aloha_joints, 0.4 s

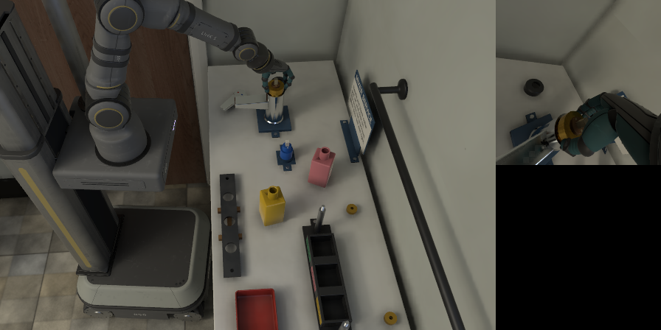R joints -14 11 8 117 8 15 -15, 469 189 142, 0 -2 -100, 87 48 -1, 41, tips 13 13 105, 17 67 106, 3 66 105. Torso joints 487. Base. Camera 427 -743 1007, -2 60 -80, 100 4 0
[-0.253, 0.192, 0.136, 2.051, 0.138, 0.270, -0.254, 0.51, 0.013, 0.013, 0.105, 0.017, 0.067, 0.106, 0.003, 0.066, 0.105, 0.487, 0.000, 0.000, 0.000]

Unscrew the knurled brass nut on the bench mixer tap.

[0.264, 0.422, 0.568, 1.808, 0.519, 0.701, -1.413, 0.32, 0.014, 0.032, 0.101, 0.017, 0.053, 0.103, 0.003, 0.058, 0.103, 0.486, 0.000, 0.000, 0.000]
